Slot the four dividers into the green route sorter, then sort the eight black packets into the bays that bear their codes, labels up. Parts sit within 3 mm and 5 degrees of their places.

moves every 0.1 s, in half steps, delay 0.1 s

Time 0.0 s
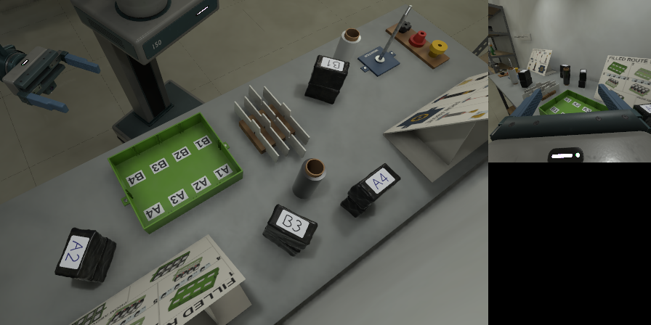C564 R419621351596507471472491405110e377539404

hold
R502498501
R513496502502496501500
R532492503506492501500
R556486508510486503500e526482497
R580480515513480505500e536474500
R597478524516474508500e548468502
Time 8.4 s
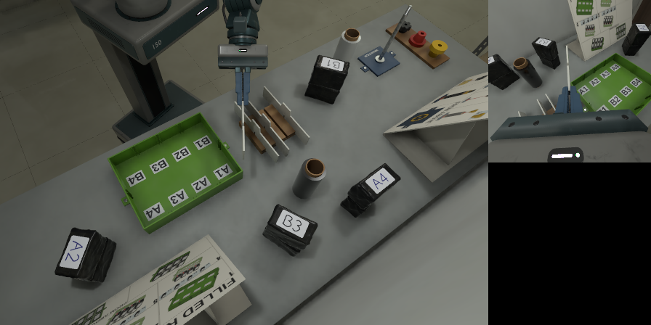C564 R500636352497560420400501505003e457526404

R438492467499538502500
R440500468500538500500
R440508468500538500500
R441514470500538500500
R441522470499538502500
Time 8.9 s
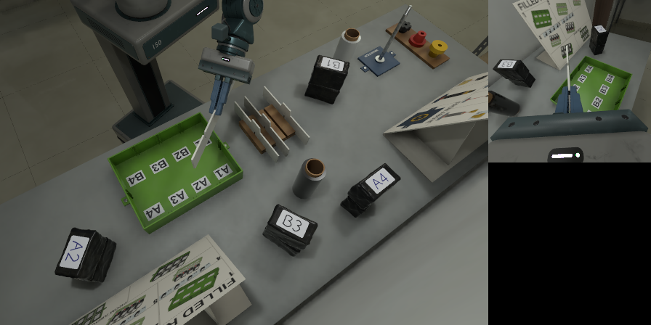C564 R485636343470560426408501538003e456528400

R443528471499538502500
R441538470499538502500e502538452
R439548469500536500500e500544446
R439558469500536500500e501550445
R440560472498536499500e503556445
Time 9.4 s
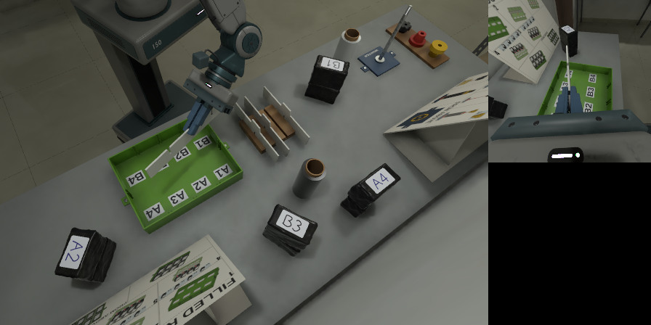C564 R471644336448560439423500564003e457536390

R447562476499534502500
R456560480500530500500
R473554487500518500500
R489540495
R500522500
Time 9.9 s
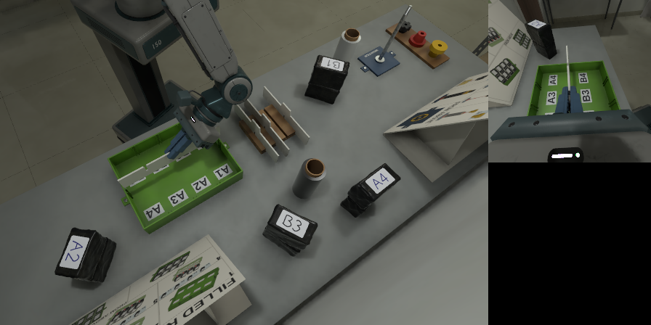C564 R458660330433560455444500583003e458550378

R502508501
hold
hold
R496504503499500497500
R494512504500502496500
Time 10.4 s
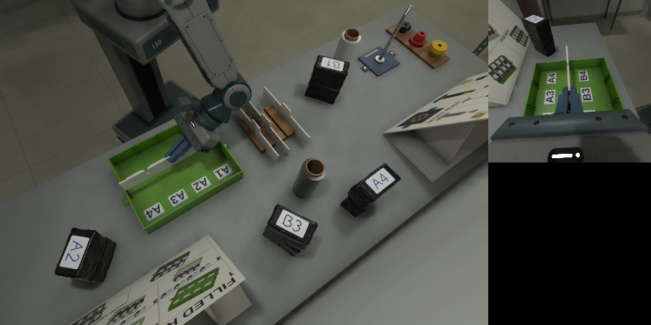C564 R458663330434560455444501583003e459552377

R495516502
R498518499
R500520500
R500520500
R500526500
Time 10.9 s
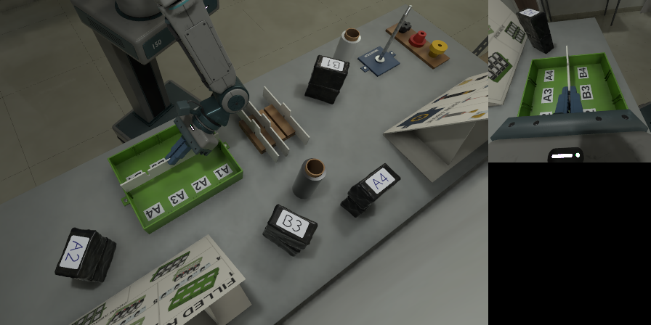C564 R457668331434561455445501583003e459555375

R500530500
R500534500
R500530500e503528486
R500526500
R500520500
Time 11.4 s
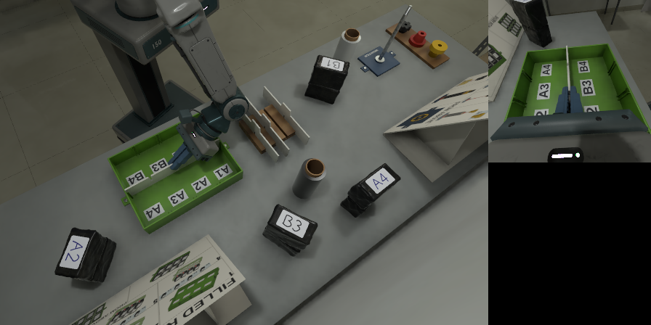C564 R457675331434561456445501583003e461560372

hold
hold
R500504500501500498515
hold
R500502500500500500500
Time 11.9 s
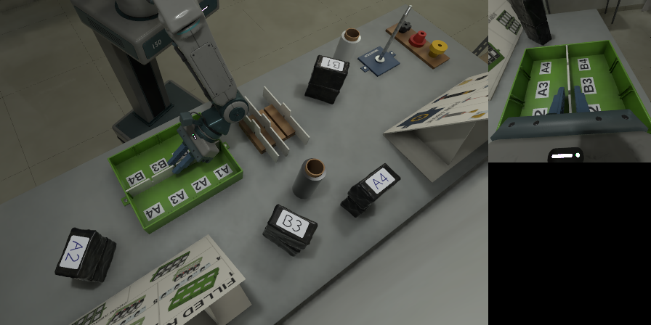C564 R458677330434561455445502583018e461563371

hold
R500496500
R500480500
R502462501
R506452505500498500500
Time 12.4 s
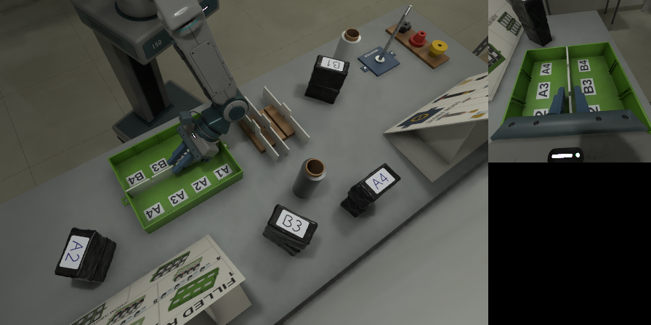C564 R458675330434561455445502583018e461562372

R513452509500494500500
R529464517500482500500
R544478524500472500506
R555488532500466500500
R561492535500464500500e521484522
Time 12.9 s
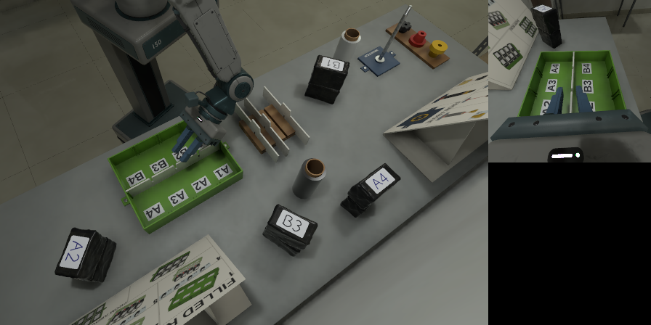C564 R465666335442561446433502574024e462552378

R564492537500462500500e522488522
R564494537499462502500e524488523
R565492540500462500500e526488524
R565492540500462500500e524488523
R563492539500462500500e522488522
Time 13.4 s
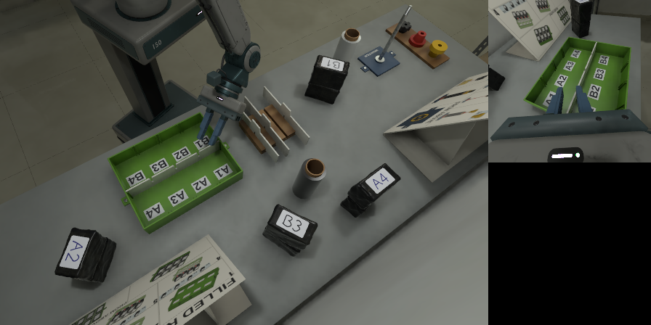C564 R481663345463560429412502547024e468548384

R565494540500460500500e522492522
R567492540500460500500e521492522
R567492540500462500500
R567494540500462500500
R566494542500462500500
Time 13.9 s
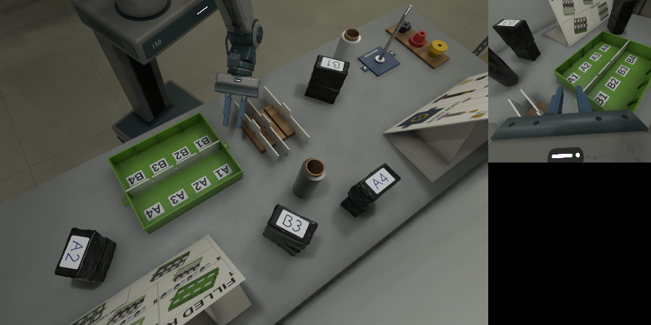C564 R499661355489560421401501514024e473545390

R566492542500462500500
R565492544500462500500
R565492544500462500500
R565494544500462500500
R565494544500462500500
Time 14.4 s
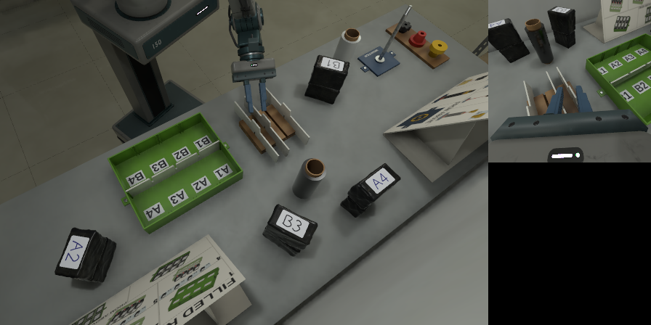C564 R518659368519560422403501477024e478543396

R567494545500462500500
R563492543500462500500
R558494540500466500500
R545496531500474500500
R531496522500482500500
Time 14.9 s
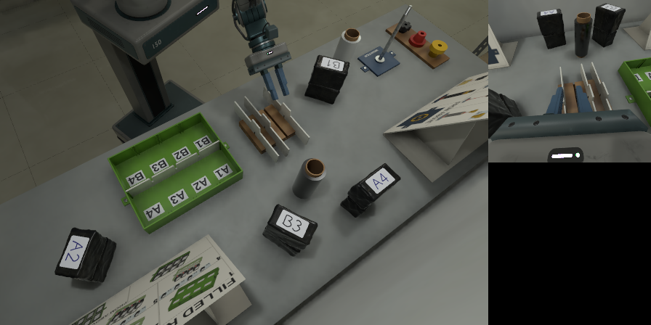C564 R532658378541559430413500450024e480542399

R514498512500490500500
R504498504
hold
hold
R506512487
R513524475
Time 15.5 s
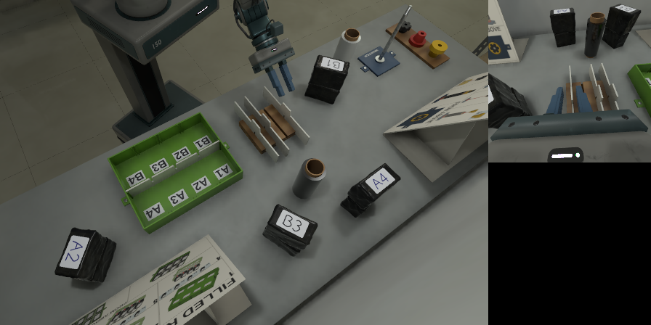C564 R535657380545559433417500445024e481542399

R515536470
R514538471501500498500
R509538482
R507536490
R504530496500498500500
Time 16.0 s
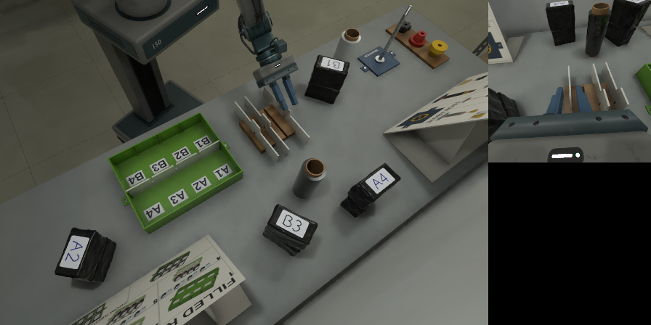C564 R538667374545559433417501445024e484552393

R502524496
R499514497
hold
hold
R499500502500500500476
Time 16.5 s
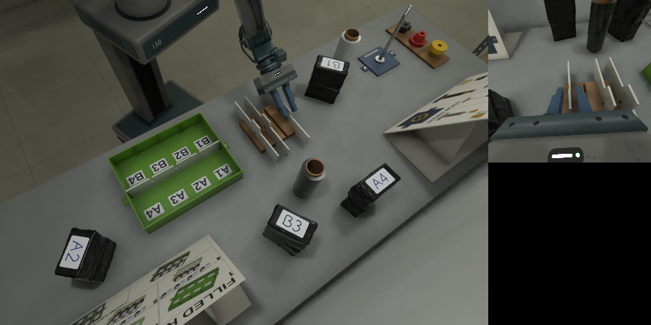C564 R539671373545559433417501444024e486555391

hold
hold
hold
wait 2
R500482500
R501464498
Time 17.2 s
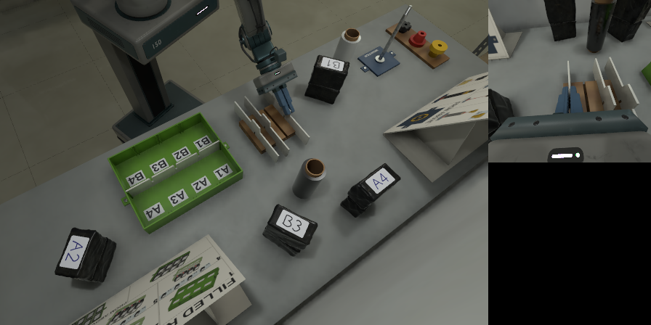C564 R539671373545559433417501444003e485554392

R497448496
R489444495
R471444483
R450448470
R432450457
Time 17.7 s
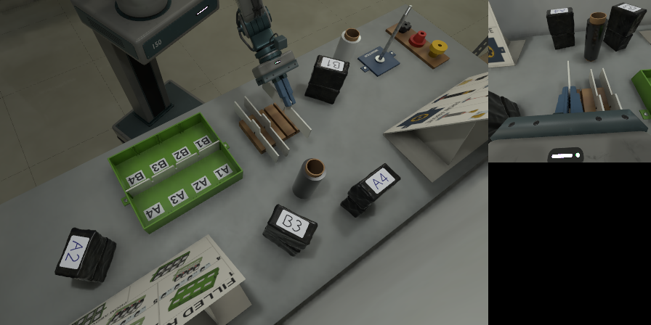C564 R536659372545559434417501444003e478544395

R421450449
R415452446
R414458443
R416464440
R415470437e405476497
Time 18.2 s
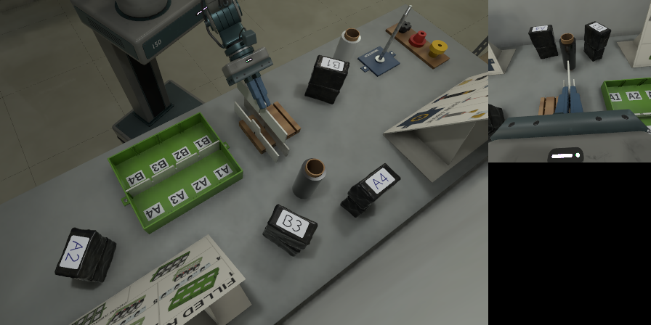C564 R516647359546559433417501444003e458530397

R411476437500502500500e393486486
R408484438e384498477
R408490442e385504480
R406496446e384512482
R403504449
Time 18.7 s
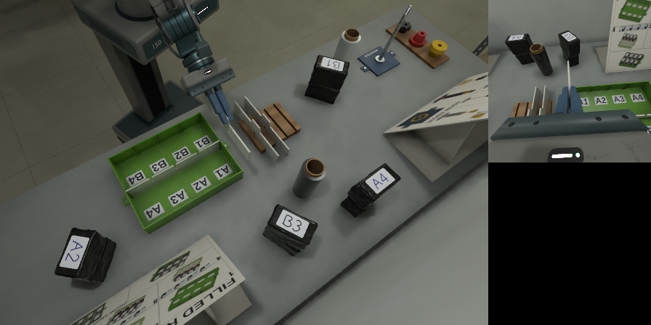C564 R490641342545559433417500445003e425528393

R402512451501500498500e394524489
R404520451e391534490
R404524451e397538491
R406532451
R412538449
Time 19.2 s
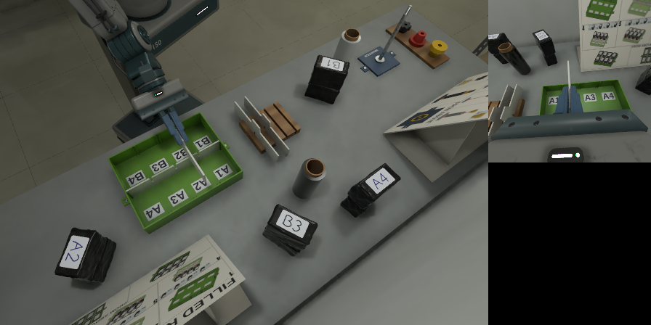C564 R468644330545559433417501445003e403534391

R417542451
R428544457
R454544475
R482542491
R498526499
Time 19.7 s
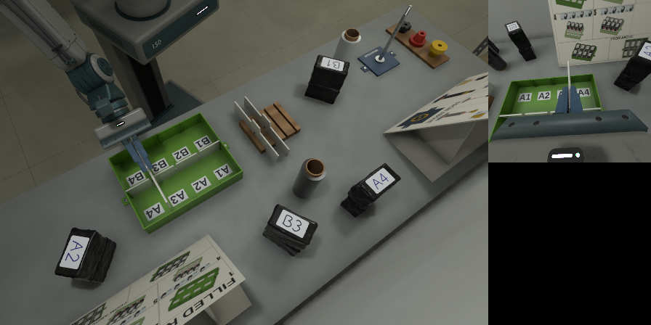C564 R448656318545559433417501445003e383549387

hold
hold
hold
R498506499
R496512500499498502500
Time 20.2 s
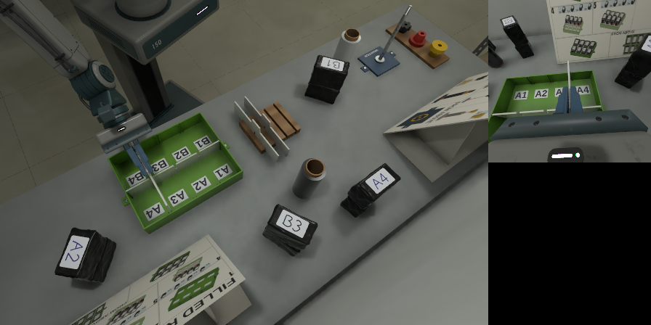C564 R448659318545559433417501445003e383550386

R496516500
R497516501
R500518500
R502522501
R502526501
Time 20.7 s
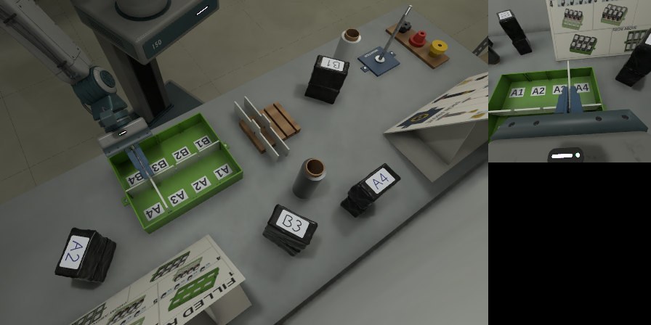C564 R447663318545559433417500444003e382554384

R502528501e501522485
R500528500e501524485
R499528502
R499524502
R500516500
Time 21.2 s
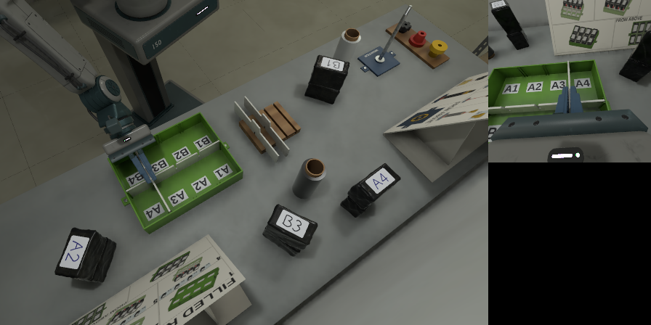C564 R447671318545559433417500444003e382561380

R502508501
hold
hold
R500502500502500501515
hold
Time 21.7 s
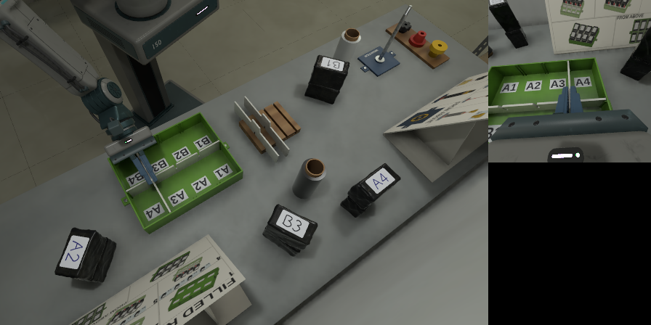C564 R447671318545559433417499444003e382562380

hold
R500500500
R500490500
R500472500
R503456504
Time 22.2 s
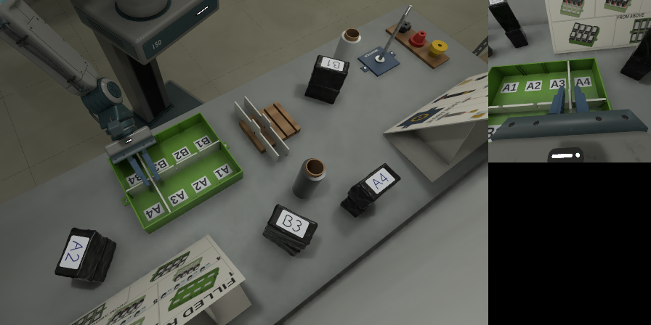C564 R447670318545560433417500444018e382561380

R509450509
R529458519
R552474535501500498500
R572486548501500498506e562474484
R582492555500500500500
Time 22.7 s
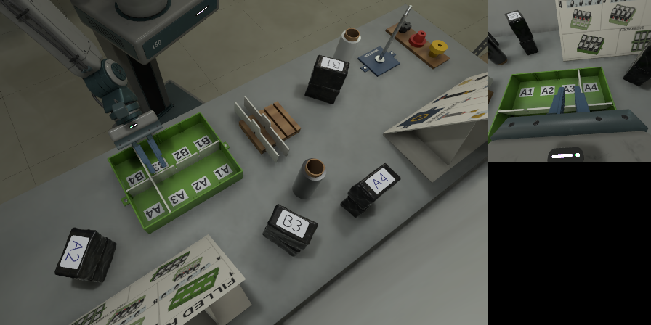C564 R455661324545560433417500444019e387551383

R587494557
R590496557
R589496554
R593496551
R593496551e592498481
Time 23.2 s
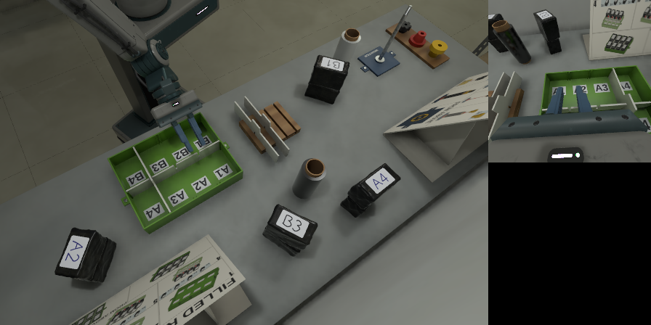C564 R480659339545559433417500444024e411548376

R594496549
R591496555502500501500
R586496561
R577494566
R569496568
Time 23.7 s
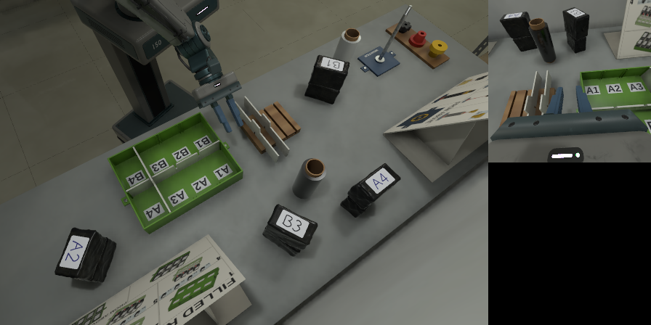C564 R503658354545560434417501444024e435549374

R555498559
R540498545
R522498527
hold
R501500503
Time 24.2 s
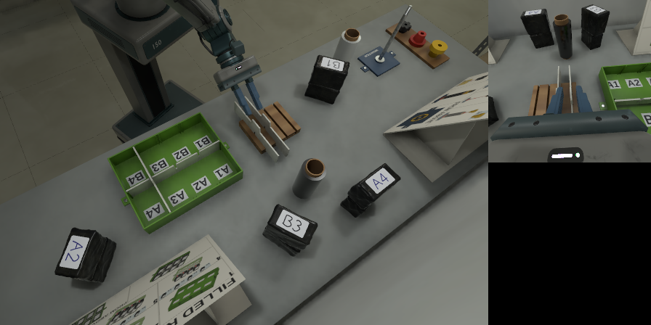C564 R512658365545560434417501444024e445550374

hold
hold
R508510488
R514524476
R519534471
R514538476498500499500
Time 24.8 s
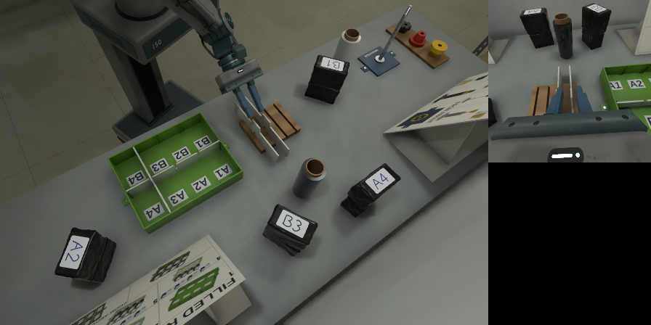C564 R514661362545560434417501444024e447555371

R511536483
R505534489
R504528496
R501524498
R501516498
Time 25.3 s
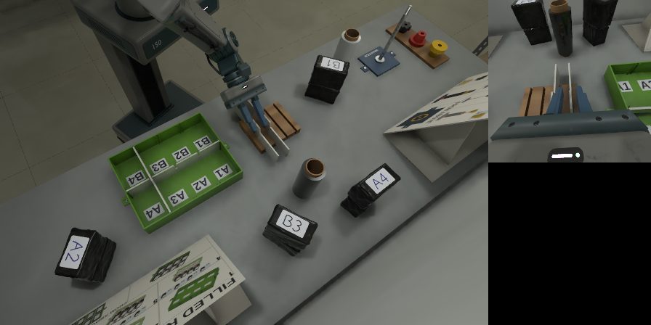C564 R516670358545559434417501444024e449564367

hold
hold
R499498502500498500476
hold
hold
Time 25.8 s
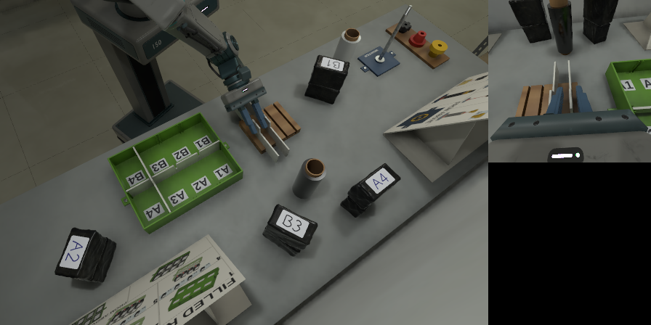C564 R516671358546559434417501444012e449564367

hold
hold
hold
R502484501
R501466498
R496452498500500500500
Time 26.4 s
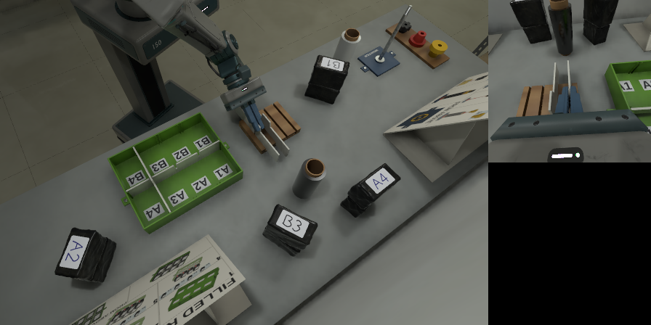C564 R517668358546559434417501444003e448561368

R487450494
R469458482
R446468470
R425480458
R413486450
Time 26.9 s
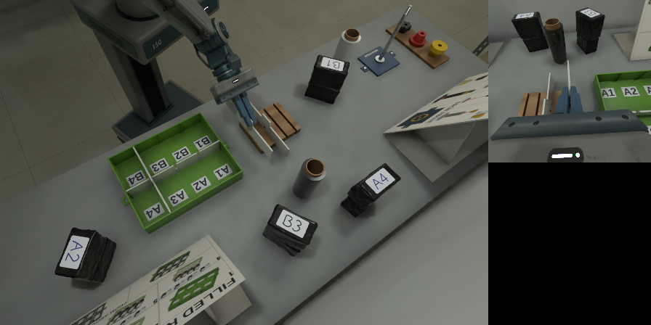C564 R508658354546559434417501444003e440551373

R410488448
R407488449
R408488451
R408488451
R409488450
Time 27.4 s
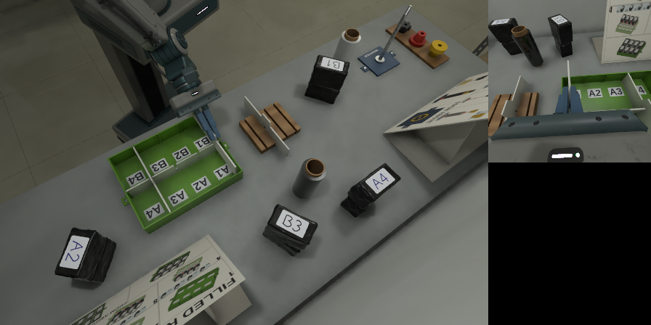C564 R485655340545559434417500444003e417545377

R409490450
R413494454
R424504460e443504520
R453518474e465516503
R483528489e485526486
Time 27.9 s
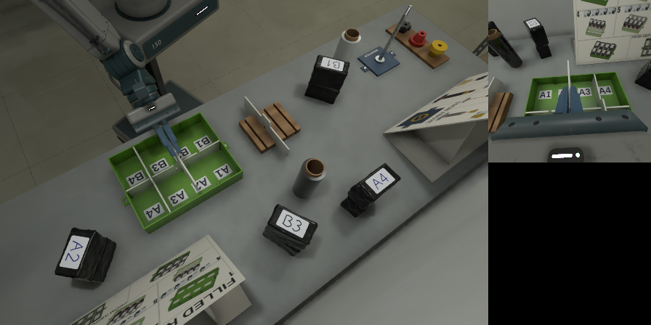C564 R462655328546560434418500443003e395544384

R496522498e494520486
Re499508493
hold
R502500501502500501500
hold
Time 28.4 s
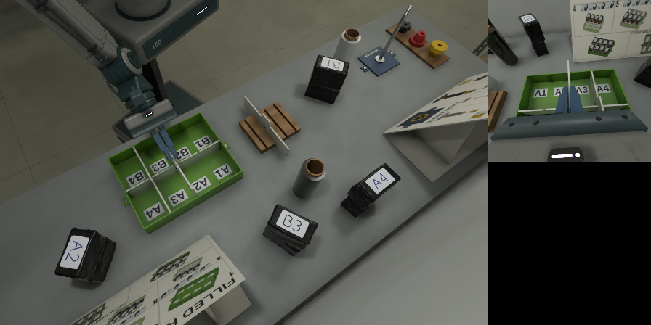C564 R462658328545560434417500444003e395547382

hold
R499506502500502500500
R499514502
R500518500
R500518500
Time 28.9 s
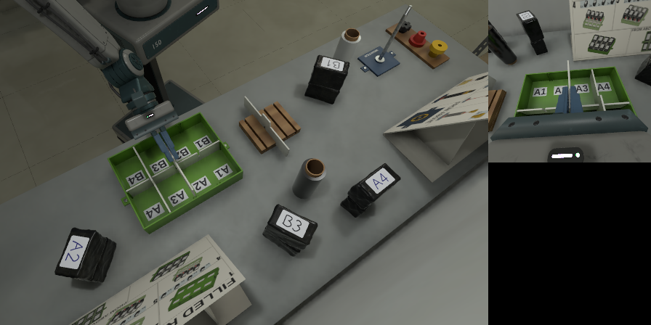C564 R462660328545560434417500444003e395549381

R500518500
R500522500
R500526500
R500528500
R499530502
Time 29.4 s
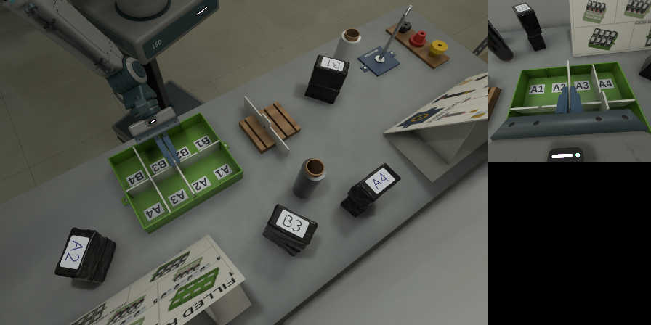C564 R462667328544560433417500444003e394555377

R499530502
R499524502
R499516502
hold
hold
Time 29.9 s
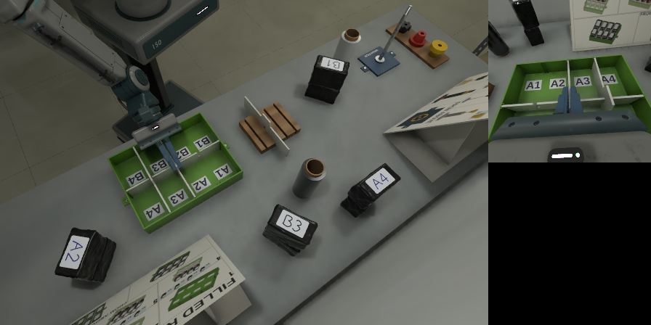C564 R462672328545559433417500444003e393560374

R500502500
hold
R500502500502500501515
hold
hold
hold
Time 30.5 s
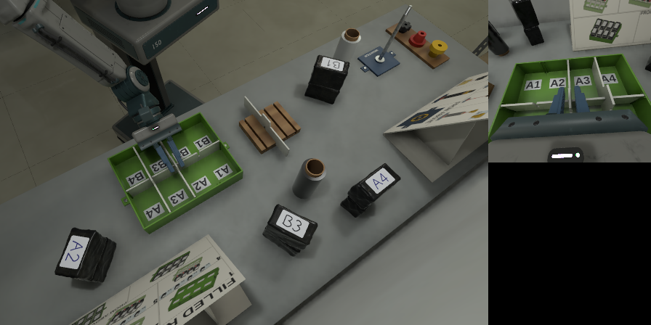C564 R462672328545560433417500444018e393560374

R500496500
R500480500
R502464501
R508452506
R518452513
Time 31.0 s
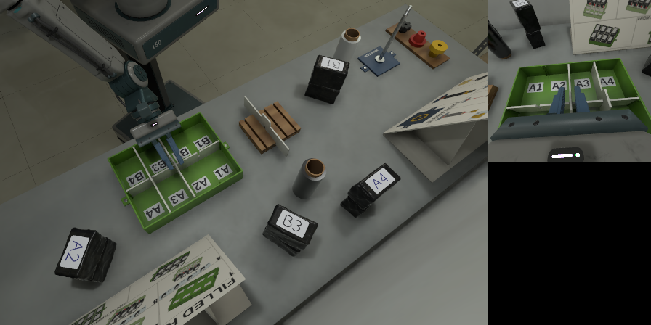C564 R462666329545560434417500444018e394554377

R541464530
R567480545500500500506
R586490552e580490480
R593494551e590496476
R596494550e593500480
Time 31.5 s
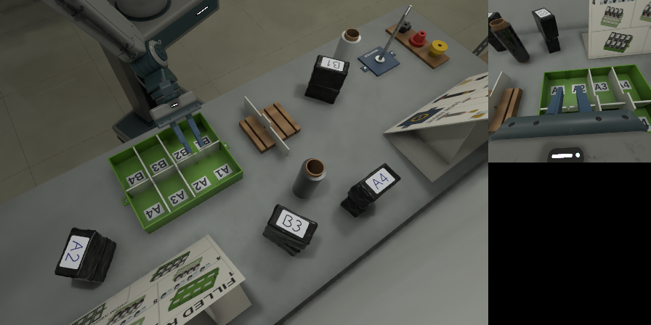C564 R480660339545560434417500444024e410549376

R597494547e592504481
R596494550e591504488
R591494555e591508492
R587496564e591510497
R582494568e591510501
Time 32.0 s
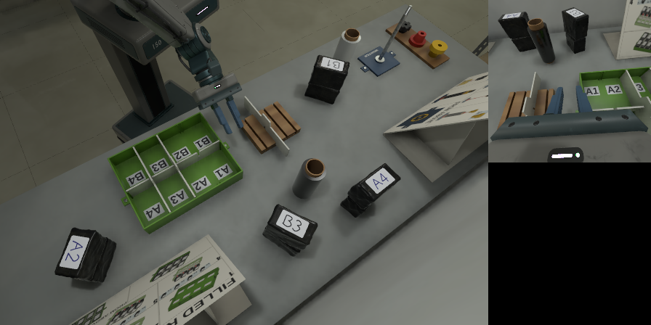C564 R502659352545560434417500444024e429550373

R575494569
R565494566
R549496554
R533498537
R517498520
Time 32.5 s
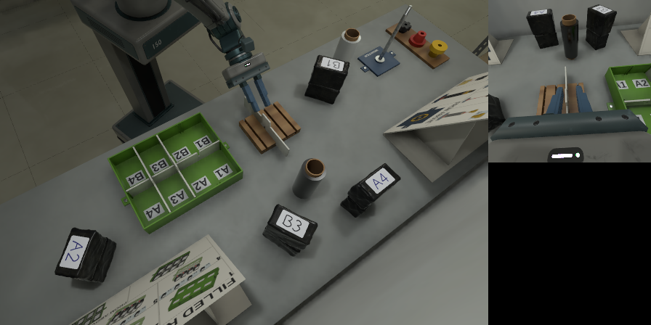C564 R519657368545560434417501445024e452552374

hold
hold
hold
hold
R508512488498500499500
R513526478
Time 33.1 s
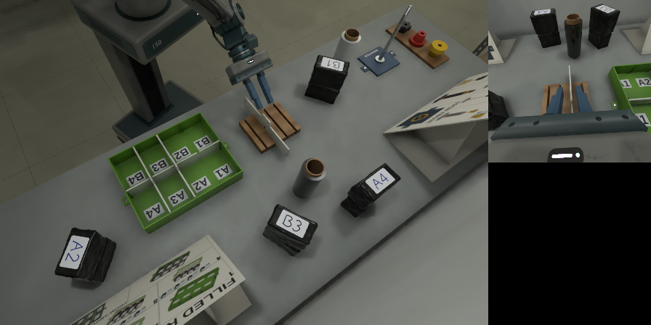C564 R520657369545560434417501444024e453552374

R518536473
R514538476
R510538485
R507536490
R504530496
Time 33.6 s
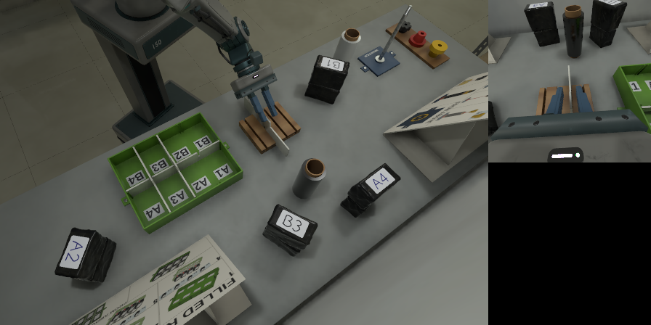C564 R523667364545559433417501445024e456563369

R502524496
hold
R500504500
hold
R500500500498500499476
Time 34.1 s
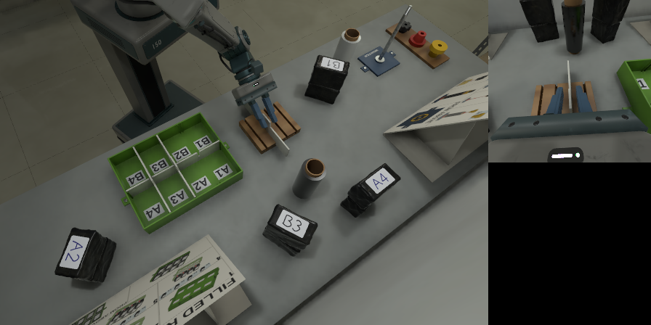C564 R524671363545559433417501445024e457566368

hold
hold
hold
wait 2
R500482500
R500464500
